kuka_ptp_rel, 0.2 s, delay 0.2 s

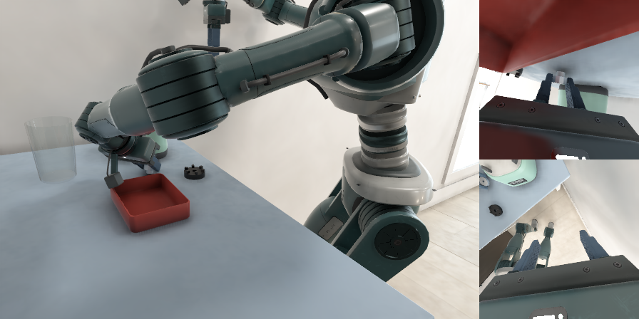R joints 105 47 -83 108 -75 104 -141, 416 -195 267, 0 0 -100, 40 -92 0, 77. L joints 71 45 -94 83 -52 52 -80, 483 109 22, -8 -74 -67, 99 -10 0, 27. Torso joints 421. Base. Camera 142 780 330, 17 -91 -37, -98 -20 4

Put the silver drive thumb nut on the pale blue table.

L: PTP_REL {A1 -0.06, A2 0.12, A3 0.00, A4 0.08, A5 0.00, A6 -0.01, A7 -0.07}
L: GRIP(41.6)
